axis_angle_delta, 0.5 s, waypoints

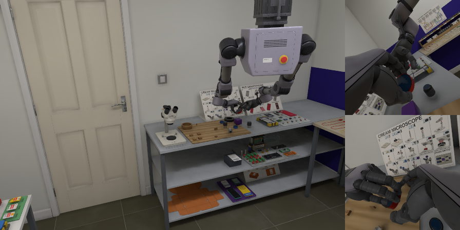R 554 -24 949, -24 79 -57, 97 20 -14, 43, tips 15 7 124, 24 86 126, 5 44 74, -11 40 66, -27 38 59. L 542 8 944, 14 -55 -82, -25 78 -57, 43, tips 14 -17 124, 23 -73 125, 5 -75 125, -12 -43 56, -28 -40 51. Base. Camera -1488 572 1639, 94 0 -33, -2 -100 -5

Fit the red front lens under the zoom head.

right position: -0.4 1.9 -1.2; rotation: 0.84 -0.54 -0.06 0.7; gripper: 4.3; thumb: 0.0 0.0 0.0; index: 0.0 0.0 0.0; middle: 0.0 0.0 0.1; ring: 0.0 0.0 0.0; little: 0.0 0.0 0.0
left position: 0.0 0.0 0.0; gripper: 2.8; thumb: 0.1 -1.6 -0.3; index: -0.1 0.7 -0.1; middle: 0.0 0.8 -0.2; ring: 0.0 0.0 0.0; little: 0.0 0.0 0.0
base: 0.0 0.0 0.0
